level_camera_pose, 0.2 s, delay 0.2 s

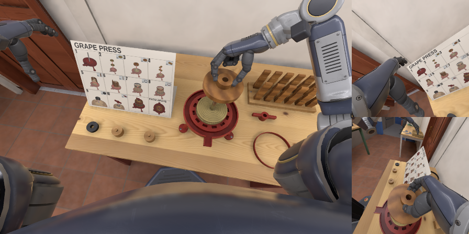R 152 374 300, -17 91 -37, -91 0 42, 40, tips 16 20 124, 24 75 125, 6 75 125, -10 43 56, -22 42 51. L -375 330 347, 2 99 17, -12 17 -98, 96, tips 15 28 113, 21 -122 114, 4 -122 115, -13 -122 111, -28 -117 92. Base. Head -5 65. Camera 682, 0 91 42, 100 0 0
R538594325483591463409500542040t500500500i500500500m500500500r500500500l500500500 L406583337502599517488517402096t500500500i500500500m500500500r500500500l500500500 B500500500 E500500

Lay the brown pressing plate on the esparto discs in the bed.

R538597325484592464409500541025t503532490i498484497m500483495l501499501 L406582337m500499500l499498498
